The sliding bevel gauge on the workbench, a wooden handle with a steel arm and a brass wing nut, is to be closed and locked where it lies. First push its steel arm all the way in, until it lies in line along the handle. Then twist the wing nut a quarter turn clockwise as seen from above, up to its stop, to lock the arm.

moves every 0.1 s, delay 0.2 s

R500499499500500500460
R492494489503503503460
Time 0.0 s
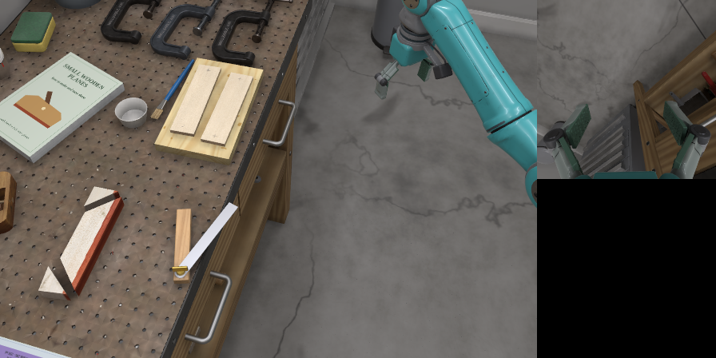C554 R569700454500600500412500453096

R478487474507509507460
R469483463509514510500
R466482461509517514500
R466482461508518517460
R466482461506519519460
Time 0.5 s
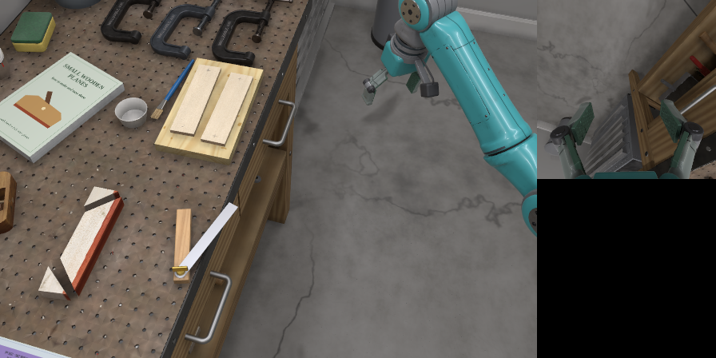C554 R557694441487598514405491470073

R466482460502521521460
R466482461499521523464
R466482461495521525500
R466482460491520526500
R466481460487519526500
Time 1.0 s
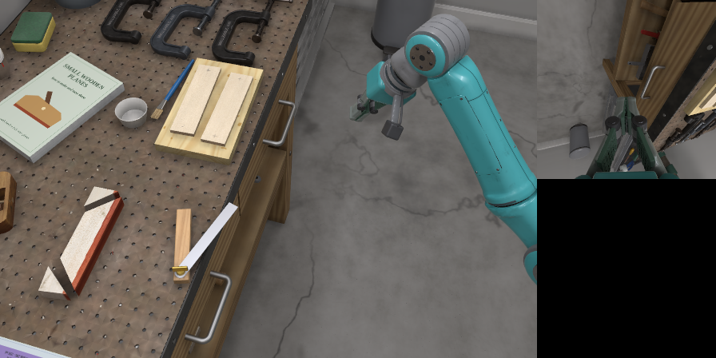C554 R536684418455585527414450511000

R466481460483518525500
R466482460478515524500
R466483460475513523500
R467486460472511520500
R468490461469509517500
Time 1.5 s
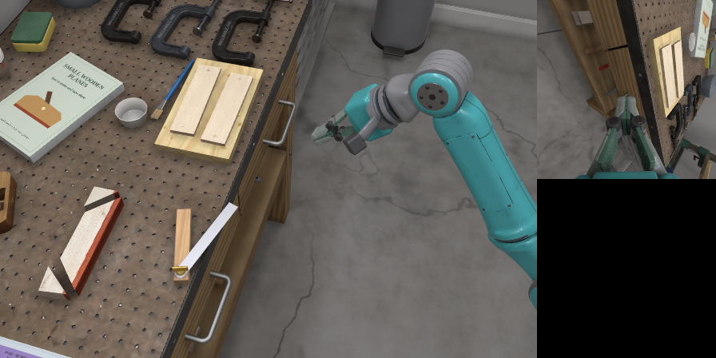C554 R519675398430569519447433552000

R470495463466507513500
R473499465464504509500
R478500471461500504500
R485500479458496501500
R493498489467496499500
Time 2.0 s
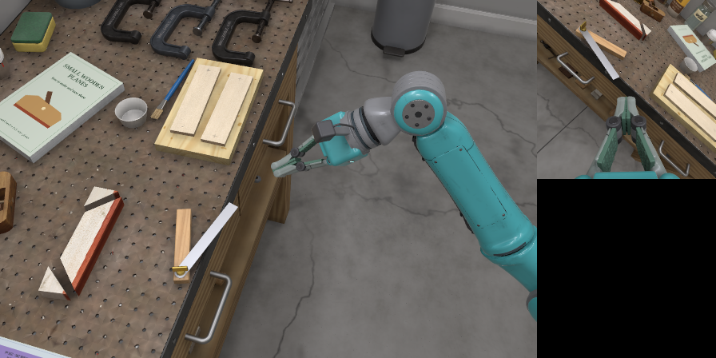C554 R503673379419556487466472590000

R498498496484497499500
hold
hold
hold
hold
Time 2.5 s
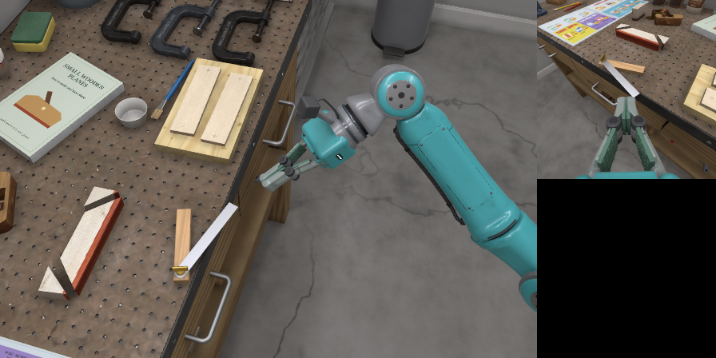C554 R501673376420550467462500592000

hold
R502498499
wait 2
R500501498
R493513490
R486525482
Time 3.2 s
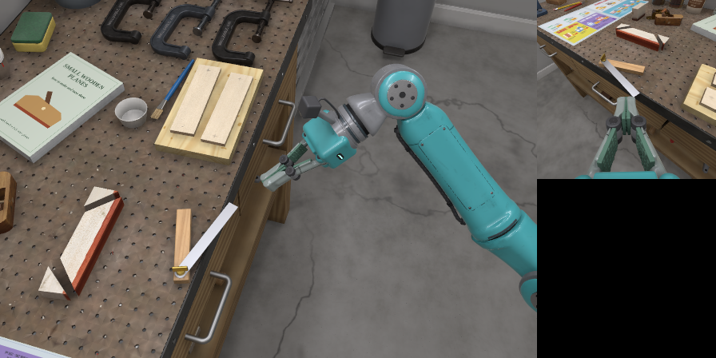C554 R501673376420550467462500592000

R483528481
R483525486
R483517497
R483508506
R482501511
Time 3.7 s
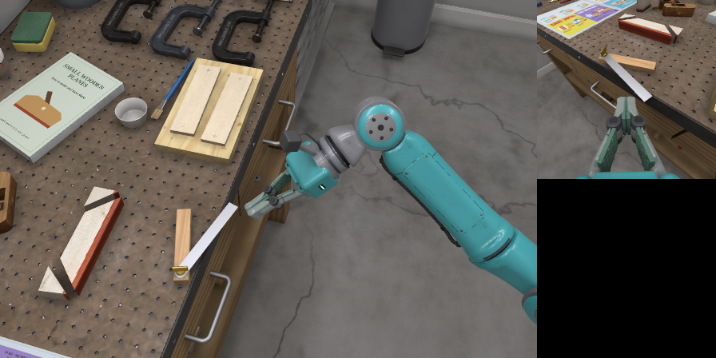C554 R493686369420550467462500592000

R480498513
R479497513
R478498511
R478498508
R479498506
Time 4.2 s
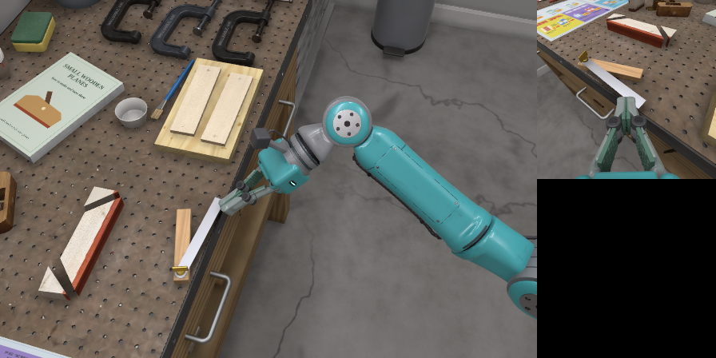C554 R480688376420550466462500592000

R481498505
R485498503
R490497501501501501500
R494498500
hold
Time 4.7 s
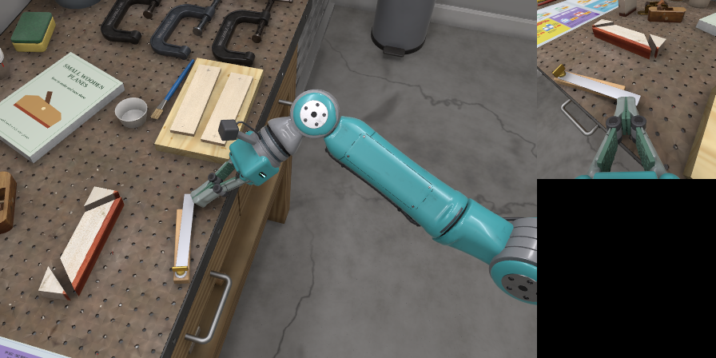C554 R470687378420550467462500592000

hold
hold
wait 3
R501497499
hold
hold
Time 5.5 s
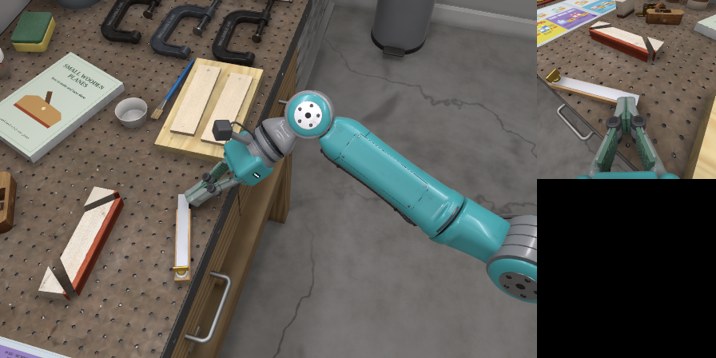C554 R469687378420550468462499593000

hold
R502484496509493496540
R504470491518486492500
R502469485521483490500
R500479480520482489500
R499487476520481489500
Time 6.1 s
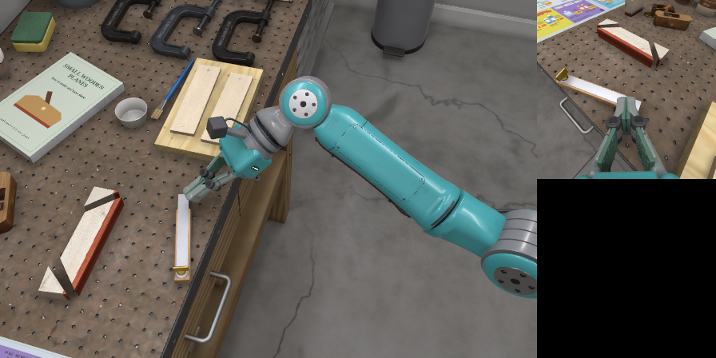C554 R470678375430564467447485584000

R498494474519481489500
R497498474518480488500
R497498474518480488500
R498498473518480488500
R498499473517480487500
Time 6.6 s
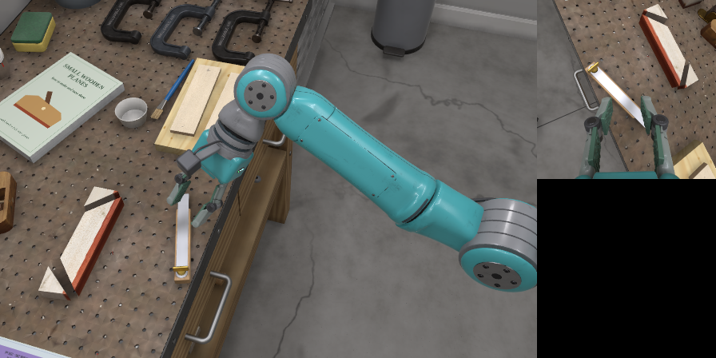C554 R468676361457586473418475551040

R498499474516480486500
R498499474515480486500
R499500477514481487500
R499500481513482487500
R500500488510487490500
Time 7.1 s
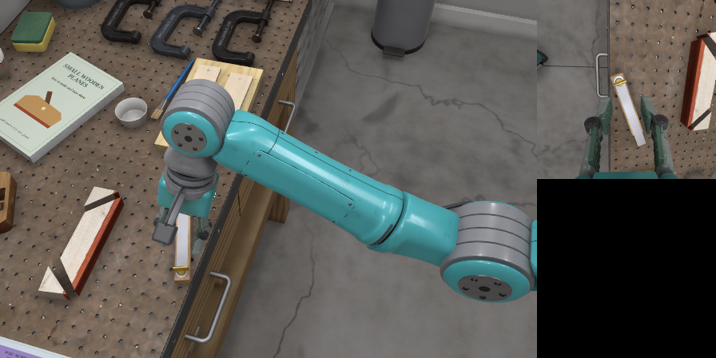C554 R467677349485598488402487514040

R501499493506491494500
R502499497503496497500
hold
hold
R501498500500500500500
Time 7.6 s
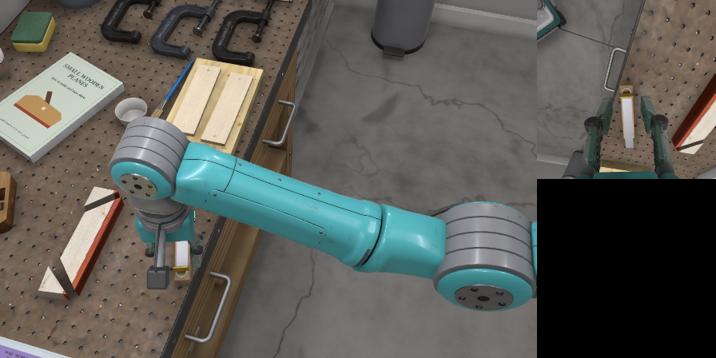C554 R466677344500600500400500495040

hold
hold
hold
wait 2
R502499500
hold
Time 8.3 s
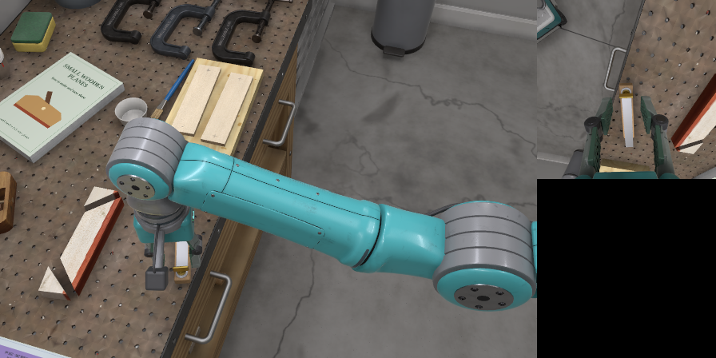C554 R466677344500600500400500495040

hold
hold
R501507499
R501515500
R502516500500499500500
R501510500
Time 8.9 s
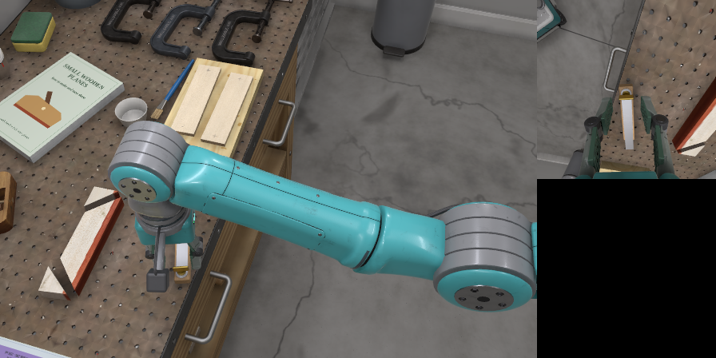C554 R466682344500600500400500494040

R501504499
hold
hold
hold
R502498500500500500460
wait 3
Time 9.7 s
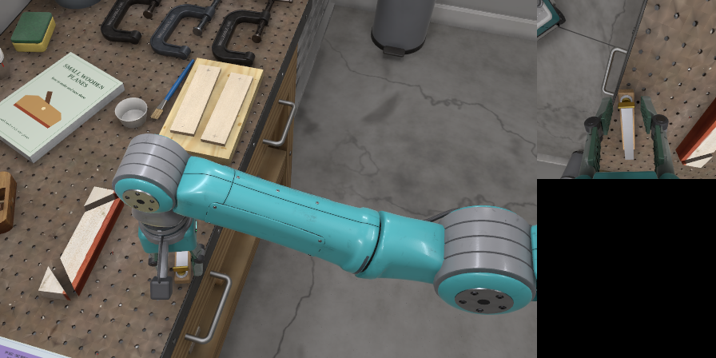C554 R466684344500600500400500494040

hold
hold
hold
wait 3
R501499500499503500500
R501500500497509500500
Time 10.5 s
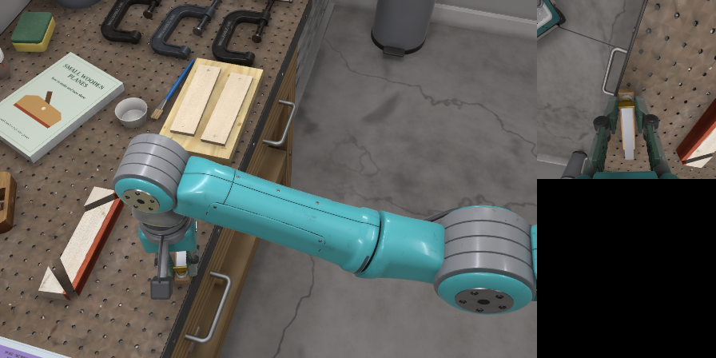C554 R466684344500600500400500494023

R501500500497525500500
R501500500499541499500
R501500500500549499500
R502501500499551499500
R502501500499551498500
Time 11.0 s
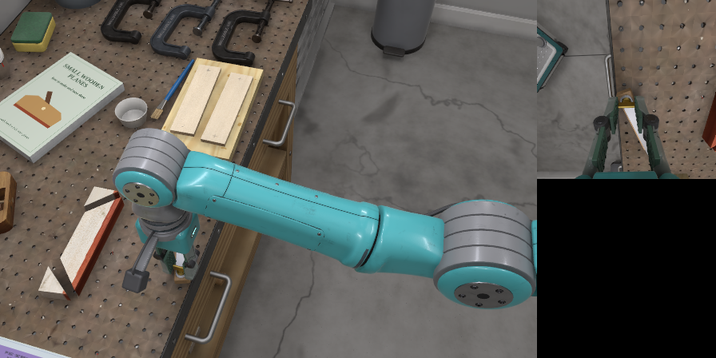C554 R466684344500600497416502555023

R502501500499551497500
R502501500499551498500
R502501500499549498500
R502500500499536498500
R502500500499521498500
